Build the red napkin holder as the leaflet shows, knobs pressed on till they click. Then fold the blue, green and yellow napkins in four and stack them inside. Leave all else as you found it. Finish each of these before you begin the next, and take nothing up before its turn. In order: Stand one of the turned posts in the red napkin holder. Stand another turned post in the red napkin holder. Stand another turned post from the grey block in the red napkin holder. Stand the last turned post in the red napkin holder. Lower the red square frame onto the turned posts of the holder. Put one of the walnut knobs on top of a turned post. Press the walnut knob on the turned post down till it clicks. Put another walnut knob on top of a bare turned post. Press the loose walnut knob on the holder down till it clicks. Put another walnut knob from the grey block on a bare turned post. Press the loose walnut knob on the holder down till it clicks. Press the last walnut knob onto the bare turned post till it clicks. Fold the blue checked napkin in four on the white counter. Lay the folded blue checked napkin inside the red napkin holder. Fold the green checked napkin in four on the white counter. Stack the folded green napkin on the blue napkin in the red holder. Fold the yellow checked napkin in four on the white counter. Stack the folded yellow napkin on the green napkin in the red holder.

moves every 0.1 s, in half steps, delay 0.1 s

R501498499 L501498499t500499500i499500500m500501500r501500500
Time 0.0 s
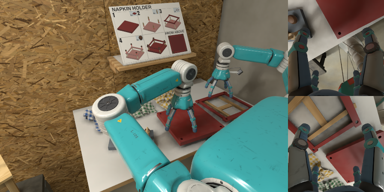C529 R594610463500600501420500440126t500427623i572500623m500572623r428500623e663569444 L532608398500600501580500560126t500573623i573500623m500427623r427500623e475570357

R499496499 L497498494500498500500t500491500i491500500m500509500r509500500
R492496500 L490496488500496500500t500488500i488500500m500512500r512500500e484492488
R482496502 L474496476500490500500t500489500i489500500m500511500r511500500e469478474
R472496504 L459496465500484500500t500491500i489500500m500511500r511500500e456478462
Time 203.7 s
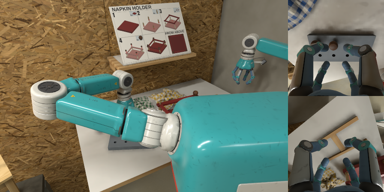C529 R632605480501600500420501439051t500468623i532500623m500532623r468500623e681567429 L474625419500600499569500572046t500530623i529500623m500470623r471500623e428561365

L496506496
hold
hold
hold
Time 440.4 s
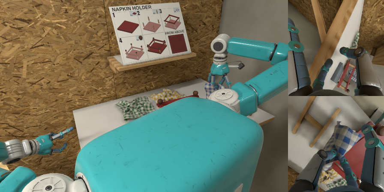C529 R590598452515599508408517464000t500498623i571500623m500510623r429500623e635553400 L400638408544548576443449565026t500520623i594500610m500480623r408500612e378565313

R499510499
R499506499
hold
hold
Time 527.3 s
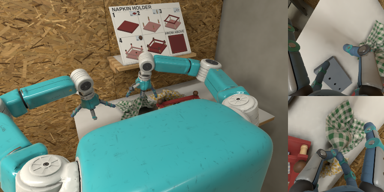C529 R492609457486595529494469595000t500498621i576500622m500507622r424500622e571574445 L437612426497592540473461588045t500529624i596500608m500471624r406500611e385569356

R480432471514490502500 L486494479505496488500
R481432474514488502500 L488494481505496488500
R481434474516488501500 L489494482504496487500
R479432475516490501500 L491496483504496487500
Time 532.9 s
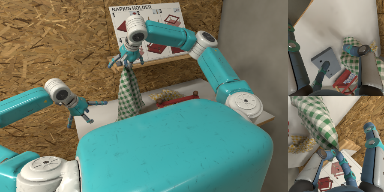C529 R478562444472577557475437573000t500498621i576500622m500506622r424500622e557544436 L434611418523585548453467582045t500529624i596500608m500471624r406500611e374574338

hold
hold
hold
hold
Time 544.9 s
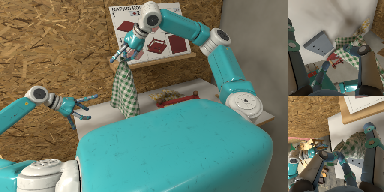C529 R477553441444578529563563454000t500504618i575500622m500509624r424500622e571544437 L431608420570562536462490592045t500529624i596500608m500471624r406500611e372589333

R498500496500474500500 L502498504501506484500
R500500494500474500500 L502498504499506486500
R500500494500474500500 L502500504499506486500
R498498496500474500500e504510504 L502498504499506486500
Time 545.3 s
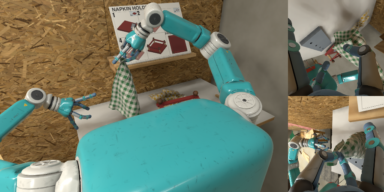C529 R477554441440578519570563465000t500504618i575500622m500509624r424500622e572546438 L432608421577554533465493593045t500529624i596500608m500471624r406500611e373593334

R498500496500474500500 L500498503499506486500
R501498496500474500500 L503498503499506486500
R500500494500474500500 L504498504499506486500
R498500496500476500500 L502498504501506487500
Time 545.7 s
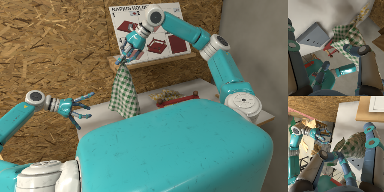C529 R476554440437578506575563480000t500504618i575500622m500509624r424500622e572549439 L432608422584546529469497595045t500529624i596500608m500471624r406500611e374597336

R500498497500480500500 L500498503500506489500
R500498497500486500500 L501498501500504492500
R500498497501492501500
L501498499
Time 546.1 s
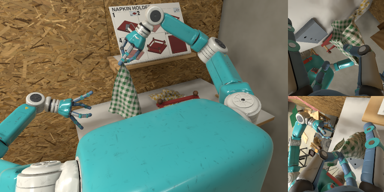C529 R476555440437577496577563492000t500504618i575500622m500509624r424500622e571552440 L433608423589538525473500596045t500529624i596500608m500471624r406500611e376601338

R501496496500498500500 L501496499500500500500
hold
R501498499 L501498499
hold
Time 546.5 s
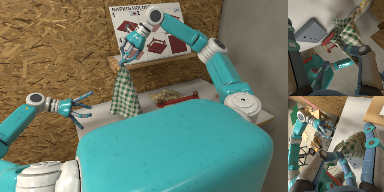C529 R476555439437577496577563493000t500504618i575500622m500509624r424500622e571552440 L433608423589538525473500596045t500529624i596500608m500471624r406500611e376601338

hold
hold
hold
hold
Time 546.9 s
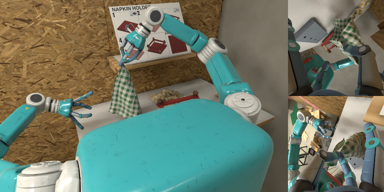C529 R476555439437577496577563493000t500504618i575500622m500509624r424500622e571552440 L433608423589538525473500596045t500529624i596500608m500471624r406500611e376601338

hold
hold
hold
hold
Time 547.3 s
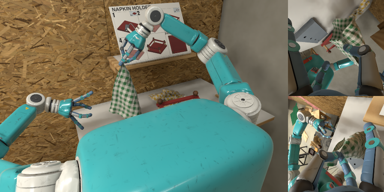C529 R476555439437577496577563493000t500504618i575500622m500509624r424500622e571552440 L433608423589538525473500596045t500529624i596500608m500471624r406500611e376601338

hold
hold
hold
hold
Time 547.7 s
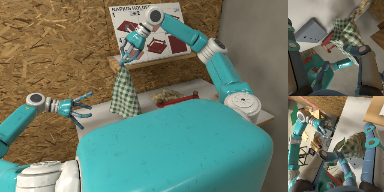C529 R476555439437577496577563493000t500504618i575500622m500509624r424500622e571552440 L433608423589538525473500596045t500529624i596500608m500471624r406500611e376601338

hold
hold
hold
hold
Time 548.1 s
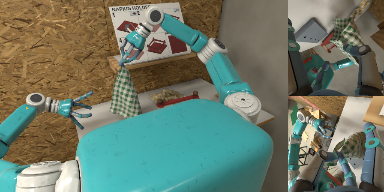C529 R476555439437577496577563493000t500504618i575500622m500509624r424500622e571552440 L433608423589538525473500596045t500529624i596500608m500471624r406500611e376601338

hold
hold
hold
hold
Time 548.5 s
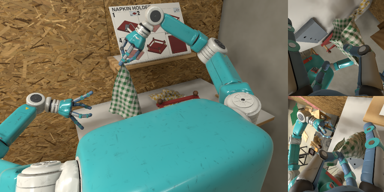C529 R476555439437577496577563493000t500504618i575500622m500509624r424500622e571552440 L433608423589538525473500596045t500529624i596500608m500471624r406500611e376601338

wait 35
L503498500501502499500
L506498503506504497500
L510500507510508495500
L513502509513512495500
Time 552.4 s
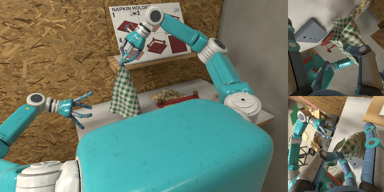C529 R476555439437577496577563493000t500504618i575500622m500509624r424500622e571552440 L433609423590537524474499597045t500529624i596500608m500471624r406500611e377602339

L516502512514514497500
L518502513515514495500
L519504512517514494500
L519504512515514495500
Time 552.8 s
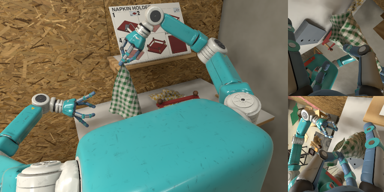C529 R476555439437577496577563493000t500504618i575500622m500509624r424500622e571552440 L436609426593531519484490598045t500529624i596500608m500471624r406500611e381605344

L518504513515514495500
L519504512515514495500
L522504509511510497500
L524502506508506497500
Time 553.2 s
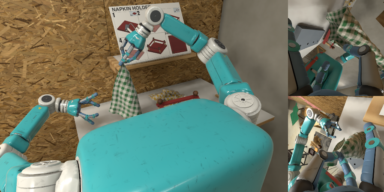C529 R476555439437577496577563493000t500504618i575500622m500509624r424500622e571552440 L441611429596525511495478597045t500529624i596500608m500471624r406500611e387608352

L528504505504504498500
L531506504
L533506503
L533504500
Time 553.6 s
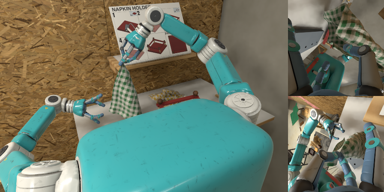C529 R476555439437577496577563493000t500504618i575500622m500509624r424500622e571552440 L447613431597524509497475597045t500529624i596500608m500471624r406500611e389610354

L533504500
L530504500
L521502501
L513500501
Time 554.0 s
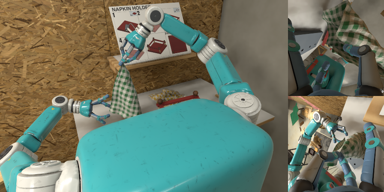C529 R476555439437577496577563493000t500504618i575500622m500509624r424500622e571552440 L453614431597524509497475597045t500529624i596500608m500471624r406500611e390611355

L507498498
hold
hold
hold
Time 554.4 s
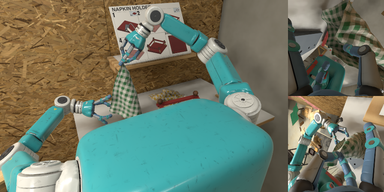C529 R476555439437577496577563493000t500504618i575500622m500509624r424500622e571552440 L455614431597524509497475597045t500529624i596500608m500471624r406500611e391612355

L508498500t500494500m500506500r498500498
L516498501
Lt500494500m500506500
L504496498t500494499m500506499
Lt500494500m500506500
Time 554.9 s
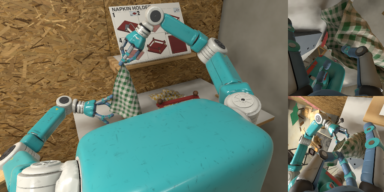C529 R476555439437577496577563493000t500504618i575500622m500509624r424500622e571552440 L457615431597524509497475597035t500524624i596500608m500475624r407500611e392612355

Lt500494500m500506500
Lt500495500m500505500
Lt500494500m500506500
Lt500494500m500506500
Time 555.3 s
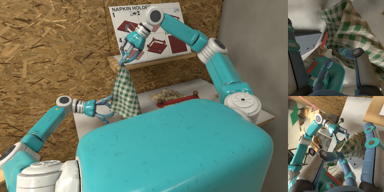C529 R476555439437577496577563493000t500504618i575500622m500509624r424500622e571552440 L457614431597524509497475597022t500517623i596500608m500482624r407500611e392612355

Lt500495500m500506500
Lt500494500m500506500
Lt500494500m500506500
Lt500494500m500506500
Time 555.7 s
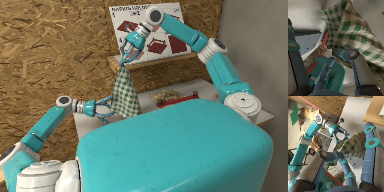C529 R476555439437577496577563493000t500504618i575500622m500509624r424500622e571552440 L456614431597524509497475597008t500510624i596500608m500488624r407500611e391612355

Lt500494499m500507499
Lt500497499
Lt500484490i498500502m500524484r498500499
Lt500471475i495500504m500539460r501500501
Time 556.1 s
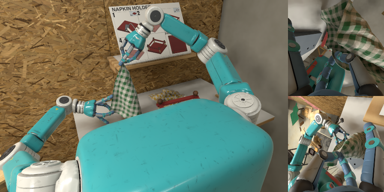C529 R476555439437577496577563493000t500504618i575500622m500509624r424500622e571552440 L456614431597524509497475597000t500505624i596500608m500492624r407500611e391612355

Lt500464462m500543440r504500503
Li495500504m500542442r505500504
Lt500467464i495500504r505500504
Li495500504r505500504
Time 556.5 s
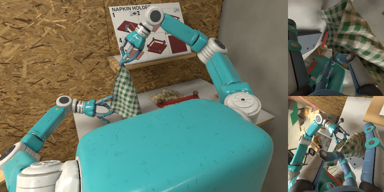C529 R476555439437577496577563493000t500504618i575500622m500509624r424500622e571552440 L456614431597524509497475597000t500502622i592500612m500495623r409500613e391612355

Li494500504r506500504
Li494500504r504500503
R501496499500502500500 Li494500504
R501498499500504500500 L497494497501498501500i494500503r502500501
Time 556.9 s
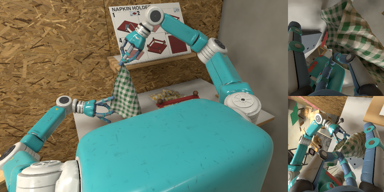C529 R476555439437577496577563493000t500504618i575500622m500509624r424500622e571552440 L456614431597524509497475597000t500502622i586500617m500495623r415500617e391612355

R504498498500506500500 L493490496502496504500i495500503r501500500
R506500500499512499500 L488484492500494508500
R507502501499518499500 L485478489500492511500i497500502r502500501
R509502502499522499500 L481476488501488514500i498500501r505500502
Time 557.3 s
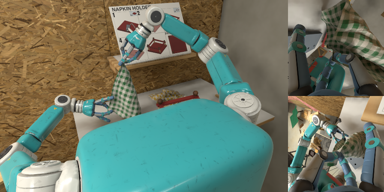C529 R476555440437578499577563488000t500504618i575500622m500509624r424500622e572552440 L455613431596527512495475597000t500502622i580500620m500495623r417500618e389610354

R510502504497524497500 L477474487499486516500i499500500r505500503
R510502504497524497500 L475472485499486516500r504500502
R509504502499524499500 L477472487499488516500i499500500r504500502
R510504504499524499500 L477474487499488516500i498500501r503500501
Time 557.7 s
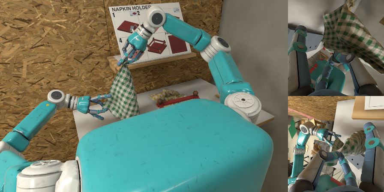C529 R478556441439579509574561472000t500504618i575500622m500509624r424500622e574550440 L449608428590539522487474596000t500502622i578500621m500495623r421500621e381602348

R510504504497524497500e511486494 L478472488499486516500
R510504504497526497500 L478470488499486516500i498500501r502500501
R510506501497526500500 L478468488501486517500
R509506502497524500500 L483468489499486518500
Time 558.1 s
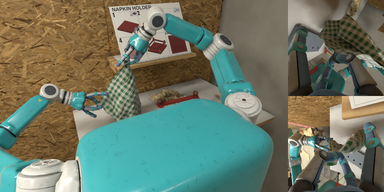C529 R480558443442579519568560457000t500504618i575500622m500509624r424500622e576547438 L444602426582549531481473594000t500502621i576500622m500495623r424500622e377594343

R509508502497524497500 L484466491499486518500t500468465
R510508504497524497500 L484464491501486517500
R509510502497524497500 L483466489501486517500
R510510504499524499500 L484466491499484518500
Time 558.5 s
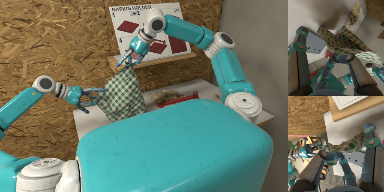C529 R482560444447581528560558444000t500504618i575500622m500509624r424500622e576546438 L440596424571559539475469592000t500502621i576500622m500495623r425500622e374584339

R509508502499524499500 L484464491499484518500
R507508504499526499500 L486464492499486518500t500468466
R507510504497526497500 L487466491499486518500
R507510504496524499500 L490464493499484518500
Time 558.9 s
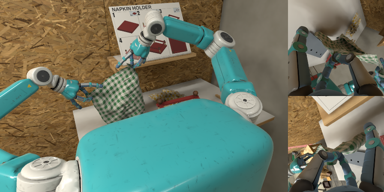C529 R484563445455582536548556433000t500504618i575500622m500509624r424500622e575544437 L436589423557568546469466589000t500501621i576500622m500495623r425500622e373574337

R507510501496524499500 L493464493499484518500
R507510501499524499500 L496464496499484518500
R506510500499524499500 L497464497499486518500
R507510501497526497500 L498466496501486520500
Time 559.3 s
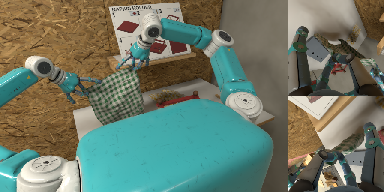C529 R485565446461583541537555425000t500504618i575500622m500509624r424500622e574544437 L434583422543574551463462585000t500501621i576500622m500495623r425500622e374567337

R506510503497526497500 L501466496501484520500
R506508503499524499500e491490495 L498464496499484518500
R507508501499522499500 L500466497501486517500
R507508501497520500500 L500470497499488516500
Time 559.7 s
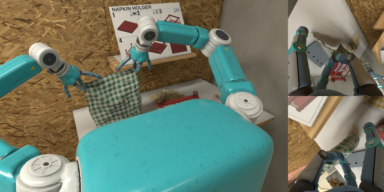C529 R487568447471584546523553418000t500504618i575500622m500509624r424500622e571542436 L433576422526579555460457581000t500501621i576500622m500495623r425500622e377559340

R504506501497516500500 L500476497499490513500
R503502500499512499500 L500484497500492508500
R501500499500508500500 L501490499
L501494499
